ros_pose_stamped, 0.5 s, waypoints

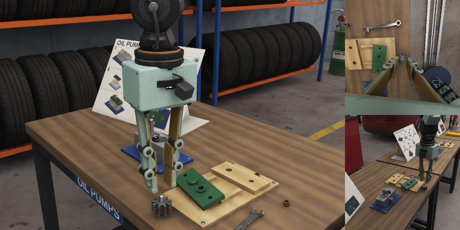R 779 -5 94, -1 0 -100, -81 -59 0, 30. Base. Camera 873 -644 467, -10 93 -34, 99 11 -1
pose: {position: {x: 0.7790, y: -0.0050, z: 0.0939}, orientation: {x: -0.891, y: 0.454, z: 0.003, w: 0.000}}
gripper: {position: 0.0300}
base: {forward: 0.0000, left: 0.0000, turn_left: 0.000}

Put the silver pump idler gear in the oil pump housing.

pose: {position: {x: 0.7792, y: -0.0051, z: 0.0607}, orientation: {x: -0.891, y: 0.454, z: 0.002, w: 0.001}}
